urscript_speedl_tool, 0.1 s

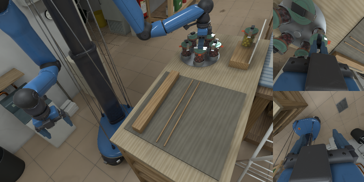R -470 584 365, 0 100 0, -86 0 -52, 94. L 277 583 837, 0 100 0, -28 0 -96, 15. Base. Camera 719, -14 73 67, 98 19 0

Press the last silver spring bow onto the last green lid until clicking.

speedl(in_tool([0.000, 0.000, 0.000, 0.00, 0.00, 0.00]), a=5) # right
rq_move(0) # right
speedl(in_tool([0.000, 0.000, 0.000, 0.00, 0.00, 0.00]), a=5) # left
rq_move(147) # left
set_base([0.000, 0.000, 0.00])
